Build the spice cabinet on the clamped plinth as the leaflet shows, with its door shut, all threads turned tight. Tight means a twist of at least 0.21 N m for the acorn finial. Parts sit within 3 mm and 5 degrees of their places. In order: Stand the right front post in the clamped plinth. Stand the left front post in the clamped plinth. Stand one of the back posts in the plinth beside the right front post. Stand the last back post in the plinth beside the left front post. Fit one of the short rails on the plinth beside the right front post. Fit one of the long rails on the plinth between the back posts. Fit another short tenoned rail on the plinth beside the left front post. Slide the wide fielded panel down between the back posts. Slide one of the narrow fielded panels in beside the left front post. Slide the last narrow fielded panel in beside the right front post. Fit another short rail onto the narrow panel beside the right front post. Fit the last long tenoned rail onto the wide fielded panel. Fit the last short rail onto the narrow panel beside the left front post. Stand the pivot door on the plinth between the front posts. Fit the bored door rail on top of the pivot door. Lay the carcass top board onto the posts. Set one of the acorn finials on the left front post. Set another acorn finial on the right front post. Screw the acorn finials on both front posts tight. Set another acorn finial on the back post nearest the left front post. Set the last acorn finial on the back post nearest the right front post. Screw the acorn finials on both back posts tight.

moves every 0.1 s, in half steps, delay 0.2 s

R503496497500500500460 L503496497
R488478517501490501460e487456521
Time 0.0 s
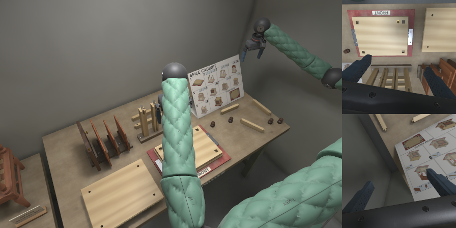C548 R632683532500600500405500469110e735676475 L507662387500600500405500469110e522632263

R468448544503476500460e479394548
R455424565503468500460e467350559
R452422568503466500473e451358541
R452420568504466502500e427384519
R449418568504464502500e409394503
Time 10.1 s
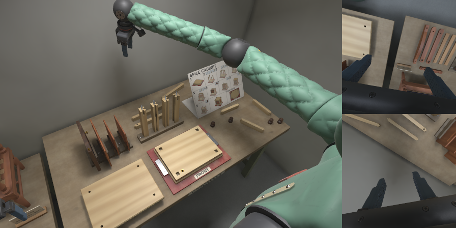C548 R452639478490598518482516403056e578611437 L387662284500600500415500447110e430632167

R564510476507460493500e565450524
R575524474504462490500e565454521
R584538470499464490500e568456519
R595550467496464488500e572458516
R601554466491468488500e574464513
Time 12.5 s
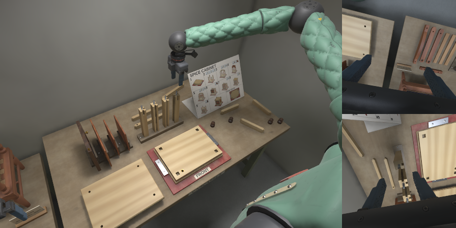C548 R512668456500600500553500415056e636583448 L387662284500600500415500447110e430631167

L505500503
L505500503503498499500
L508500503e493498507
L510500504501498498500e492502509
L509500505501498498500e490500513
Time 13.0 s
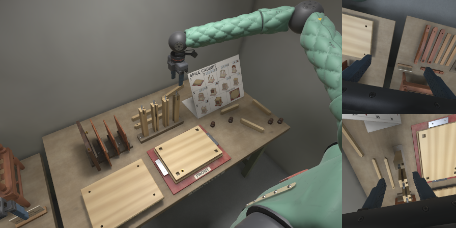C548 R512668456500600500553500415056e636583448 L387662285501600501416502447110e430633167

L507500507e491498511
L509504505504500498500e493500512
L510502506504498498500e493498507
L510502506502498497500e491500511
L511502509502498497500e490502513
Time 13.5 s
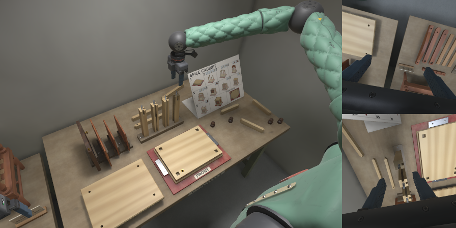C548 R512668456500600500553500415056e636583448 L389664286503600503416504446110e430636168

L510502511504498498500e491500511
L513506510504498498500e493506512
L514504511502498497500e491504511
L513504513505498496500e489502517
L515504514505498496500e490500513
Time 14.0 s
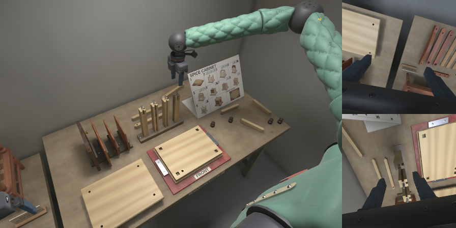C548 R512668456500600500553500415056e636583448 L391666289506600506417508444110e430640170

L515504514505498496500e489502517
L516504517e488508519
L515504518505500496500e488506519
L517506518504498493500e488506519
L518504520504498493500e487506520
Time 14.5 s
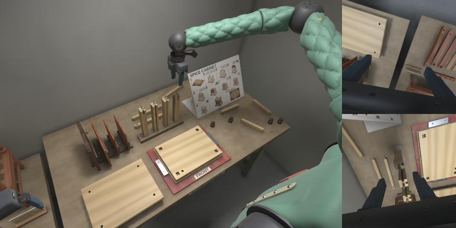C548 R512668456500600500553500415056e636583448 L394668293509599509419512443110e430644173

L520504522505498496500e488504519
L520504522505500496500e488504519
L520504524505500496500e487506520
L521502527506498494500e485506524
L523502528506498494500e485504524
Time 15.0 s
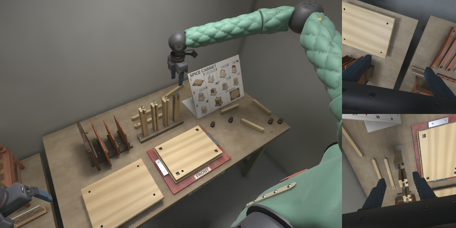C548 R512668456500600500553500415056e636583448 L398670299514598513420519443110e429649176

L523502528506500494500e486508527
L524500529503500495500e485508528
L525500532503500495500e484510530
L527498533506500494500e485508528
L527498533506500494500e485506528
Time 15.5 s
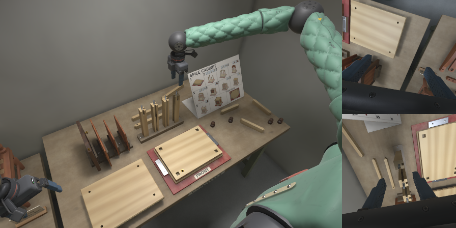C548 R512668456500600500553500415056e636583448 L403671307519597517422525443110e427654182

L527498536506500494500e484508533
L529496537506502494500e482508536
L529496537504502493500e482510536
L531494538503502495500e483510539
L531492538503502495500e483510543
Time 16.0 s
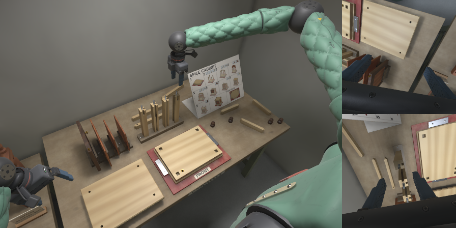C548 R512668456500600500553500415056e636583448 L410672317524595521423532445110e424658189

L534490540504502493500
L534490540506502494500
L534488540505502496500
L536488541503502495500
L538486542503502495500e483512551
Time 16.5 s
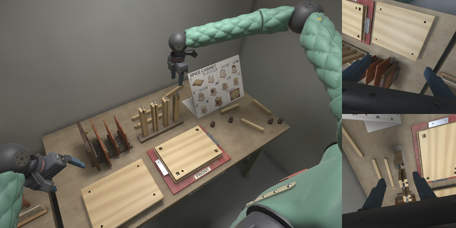C548 R512668456500600500553500415056e636583448 L418670328530593524424538448110e420660198

L536484541503504495500e483508551
L539482540503504495500e484508553
L539482540502504497500e484510553
L539482540504504498500e485510554
L540480539504504498500e485508554
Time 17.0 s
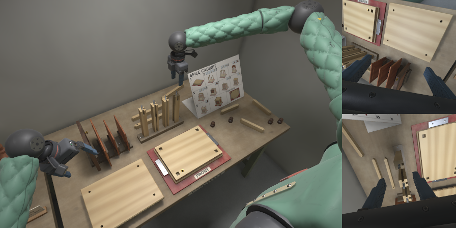C548 R512668456500600500553500415056e636583448 L426668339534591525424542450110e417661207

L541478540502504497500e484504556
L541478537502504497500e486502557
L541478537501504498500e486500557
L542478535501504498500e486498557
L542476535501506498500e485494559
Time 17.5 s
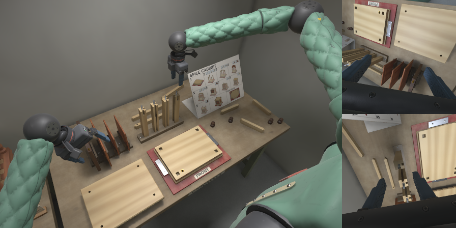C548 R512668456500600500553500415056e636583448 L438663351538589525423545454110e412660221

L541474532e487492560
L541474532500504500500e487488560
L542474531498506499500e486486557
L543474529e487484555
L541474528499504502500e486480553
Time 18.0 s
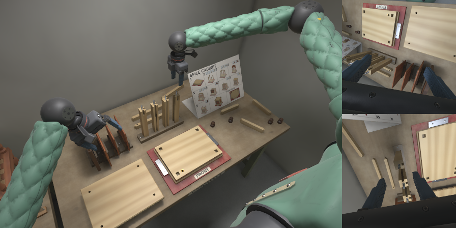C548 R512668456500600500553500415056e636583448 L448657360539589523422545458110e408655234

L541474525499504502500e488480554
L540474522499504502500e489478552
L538476521499504502500e490476550
L538476521498504503500e490472550
L538476519498504503500e493474552
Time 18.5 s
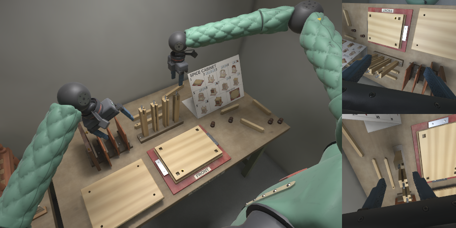C548 R512668456500600500553500415056e636583448 L457652367539590520420544460110e405649243

L536476518498504503500e493468550
L535476515498504503500e494468548
L534476514497502505500e493464545
L532478513497502505500e494462543
L530480512497502505500e495462539
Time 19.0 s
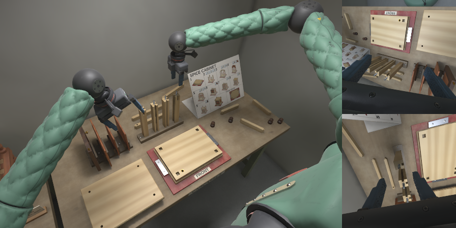C548 R512668456500600500553500415056e636582448 L467646373537592516417540462110e402637256

L530480509497502505500e496462537
L528480508497500505500e497462536
L526480507497500505500e498462534
L525480506496500507500e498460534
L523482505496500507500e499460532
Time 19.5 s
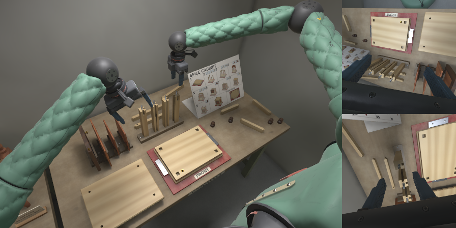C548 R512668456500600500553500415056e636583448 L474642376533594513415535462110e401628262

L522484506496500507500e501460533
L520482505496500507500e502460532
L518484502497500508500e501458524
L516484501497500508500e500460523
Re487514502 L516484501496498507500e502462523
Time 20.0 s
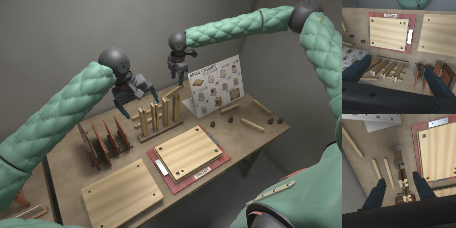C548 R512668456500600500553500415056e636582448 L479637377526596509412528460110e400613269

L514484499497498505500e506462525
L512486500499498506500e504460517
L510488499497498508500e504462517
L510486499496498507500e505464519
L508486498496496507500e506468520
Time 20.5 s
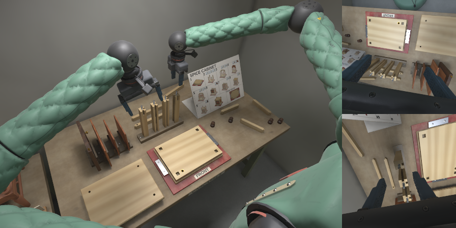C548 R512668456500600500553500415056e636582448 L482635378521598507412522459110e401603271

L508488498497496508500e505466515
L507490497497498508500e507466516
L507488497499498506500e508466514
L505488496497496505500e505470510
L503488495497496505500e507470511
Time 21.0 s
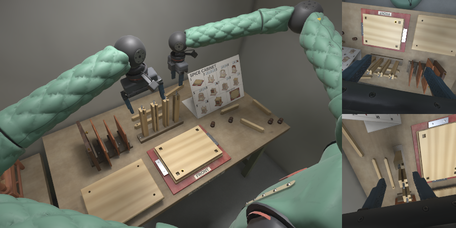C548 R512668456500600500553500415056e636582448 L483632377514599504412514456110e402591274

L502490497499498506500e507472511
L502490497499498506500e507474511
L502490497499496506500e507476511
L502490497499496506500e507476511
L503490495500496504500e508476510
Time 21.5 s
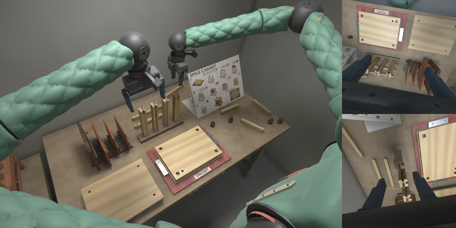C548 R512668456500600500553500415056e636583448 L483630377509600502412509453110e404582274

L503490495498496503500e506480509
L500492496498498503500e507482511
L499492497500498504500e507484511
L500492496500498504500e507486511
L500492496498498503500e505488510
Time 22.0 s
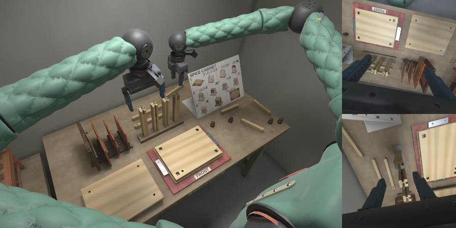C548 R512668456500600500553500415056e636583448 L483629376505600501414505450110e405576274

L502492497498498503500e505486510
L501494498e505490510
L501494498501498503500e504494509
L500494496501498503500e504496509
L500494496499498502500e503498511
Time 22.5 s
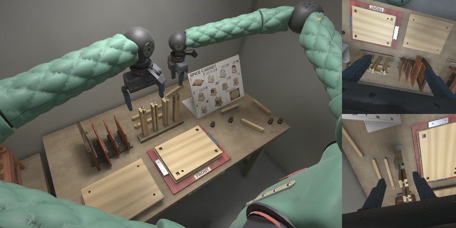C548 R512668456500600500553500415056e636583448 L482628375502600500414502448110e407571273

L502496497499498502500e503498511
L503496499
L503496499
hold
hold
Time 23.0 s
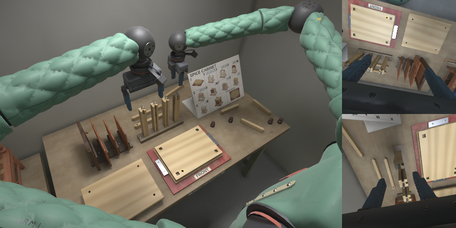C548 R512668456500600500553500415056e636583448 L482627375500600500415500447110e407569273

R503528499
R503558499
R503570499e472540507
R503560499
R504536498
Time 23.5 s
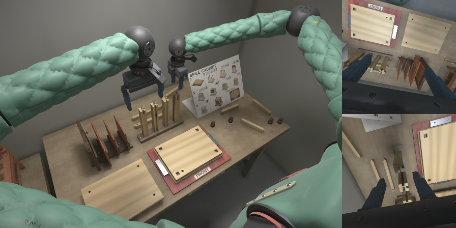C548 R512678456500600500553500415056e634587448 L482627375500600500415500447110e407569273

R504510498
R503496499
hold
hold
hold
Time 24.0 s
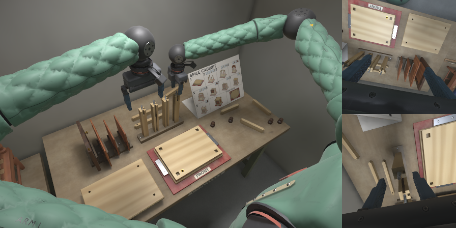C548 R512683456500600500553500415056e634590449 L482627375500600500415500447110e407569273

hold
hold
hold
R501498498
hold
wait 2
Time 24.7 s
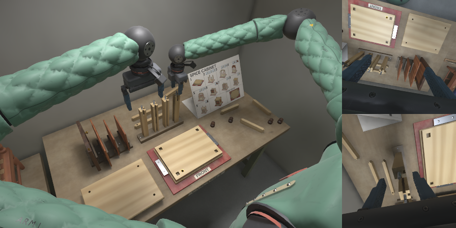C548 R512684456500600500553500415056e633590449 L482627375500600500415500447110e407569273

R503528499
R506560499
R506572499e476544504
R503562499e470536503
R501546498
R503534495
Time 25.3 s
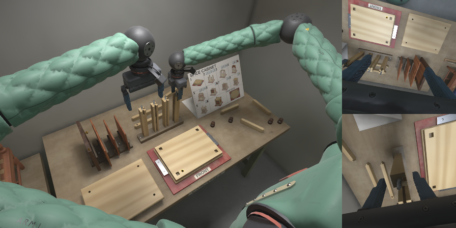C548 R512694456500600500553500415056e632595449 L482627375500600500415500447110e407569273

R504516498
L504496498
R503498499
R503498499500502500460
R503498499500502500460
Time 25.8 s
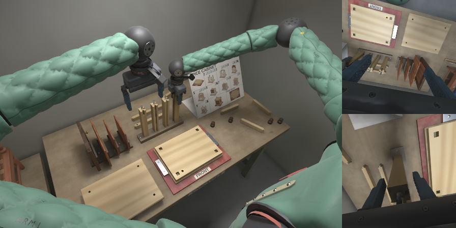C548 R512702456500600500553500415056e630599450 L482627375500600500415500447110e407569273

R503496499500500500460
R503496499500498500460
R503496499500500500490
R504496498502500501490
R502496497502500501490
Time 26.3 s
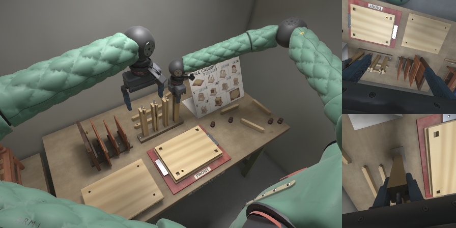C548 R512702456500600500553500415030e630599450 L482627375500600500415500447110e407569273

R501496498500500500500
hold
R503498499
hold
hold
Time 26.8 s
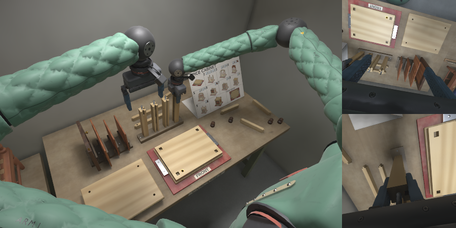C548 R512702456500600500553500415030e630599450 L482627375500600500415500447110e407569273

R503450499 L495528530500526500460
R506404494500504500500e505460496 L487558560500552500460
R524394477500518500500e522448495 L483574574500564500460e503546572
R546416453500534500500e538456495 L482572576502564501460e507544572
R563440436500546500500e551468494 L485570573502564501473e507546572
R574454421500554500500e555474494 L485572573502564501500e510550572
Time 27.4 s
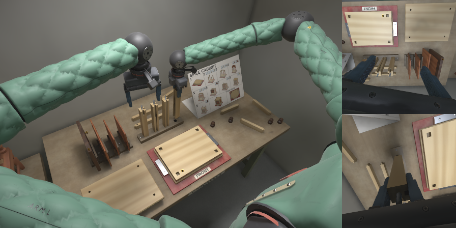C548 R514688454500600500548500412030e635591449 L479637385501600499403500475083e407575281

R578468419498556499500e556480492 L484570572502564501500e511550570
R579474417498558499500e556484493 L481572573502564501500e515550571
R578480416498558499500e555490491 L481572573502562501500e516550569
R579484415500558500500e553492490 L482574576502564501500e520552571
R580492413498558499500e553496490 L483572574502564501500e521552572
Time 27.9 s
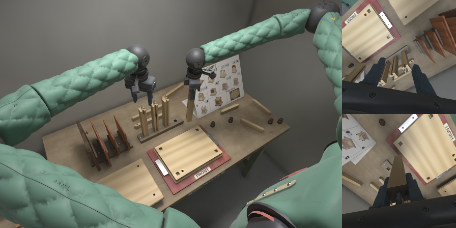C548 R532676434500600501502501400030e652582447 L474657405500600500406500533056e409586297

R579496415498558499500e548500490 L482570571502562501500e522552568
R579498415498556499500e548504490 L484572561502554501500e522552560
R578500412500558500500e548506490 L488572546502542501500e520550552
R571512419500560500500e537514493 L494542525503522499500e512534533
R564532427498560499500e529524499
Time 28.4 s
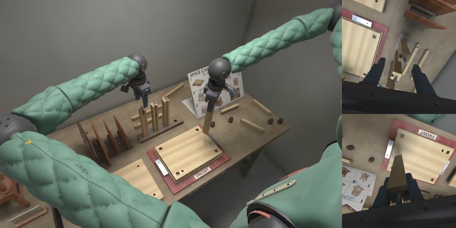C548 R556675410500600500446500416030e672579442 L468679426500600499441500581056e415600314

R541562453498550499500e502540508 L497498498
R516580477500534500500e485550517 L498498496500500500500
R503554492500516500500e481536512 L498500499
R499520497500506500500
hold
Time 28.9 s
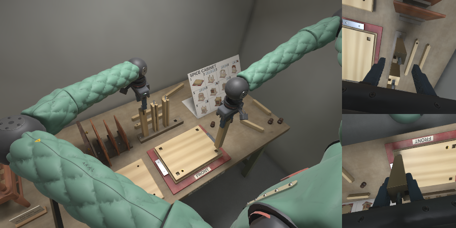C548 R567689397500600500416500446030e674587443 L468683428500600500447500585056e416601315

hold
hold
hold
hold
hold
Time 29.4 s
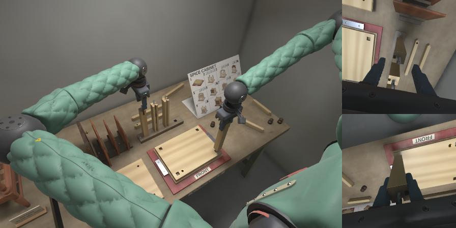C548 R567690397500600500415500447030e674587443 L468683428500600500447500585056e415601315

hold
hold
R498496496 L496498495
hold
hold
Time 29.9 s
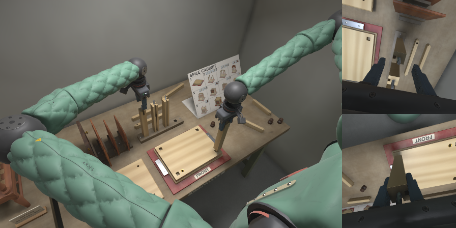C548 R567690397500600500415500447030e674587444 L468683428500600500447500585056e415601315

hold
R500498496
R499502494
R499506494
R498506496
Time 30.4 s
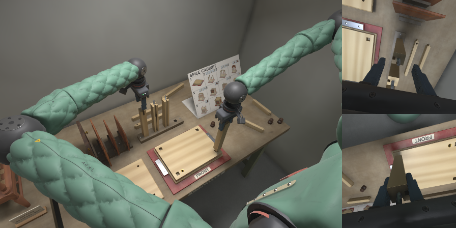C548 R567690397500600500415500447030e673588444 L467684428500600500447500585056e415601315

R499506497
R500506496
R500508496
R499508497
R499508497
